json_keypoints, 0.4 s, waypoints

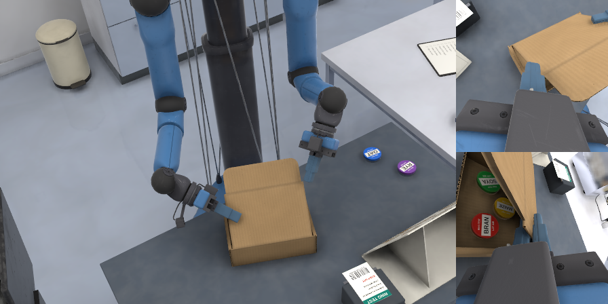R 532 -85 139, 41 80 -43, 67 5 74, 8. L 498 135 207, 54 -43 -72, -63 -78 0, 0. Base. Camera 1591 -120 1412, -72 3 -69, 14 98 -11
{"right": {"points": [482.9, -181.2, 190.9, 523.1, -85.8, 128.7, 541.7, -84.3, 149.3]}, "left": {"points": [432.9, 186.8, 293.8, 491.7, 126.9, 207.5, 504.2, 142.5, 207.5]}, "base": [0.0, 0.0, 0.000]}

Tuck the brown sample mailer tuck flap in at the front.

{"right": {"points": [481.9, -181.9, 189.4, 525.3, -85.9, 131.0, 538.6, -85.0, 145.9]}, "left": {"points": [422.2, 77.7, 350.6, 470.2, 38.1, 247.4, 480.6, 55.9, 247.5]}, "base": [0.3, 0.4, 0.001]}
